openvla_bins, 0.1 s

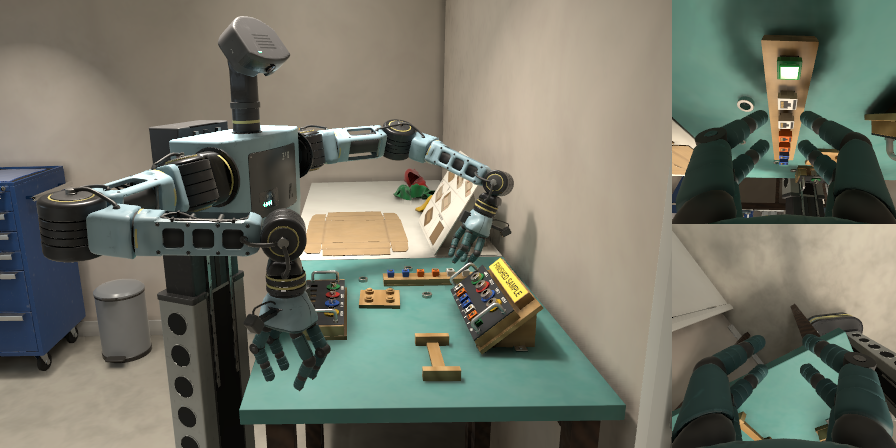R -70 229 889, 3 97 26, -86 -11 50, 38, tips 18 -27 131, 19 27 131, -19 26 131, -19 -26 131. L 332 90 1533, -39 89 25, -1 27 -96, 33, tips 19 24 131, 19 -24 131, -19 -25 131, -19 24 131. Base. Camera 561, -3 -97 -26

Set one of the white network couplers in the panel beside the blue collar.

128 128 128 128 128 128 86 128 128 128 128 128 128 128 128 128 128 128 128 128 129 128 127 130 121 74 128 128 128 128 128 128 128 128 128 128 128 128 128 128 128
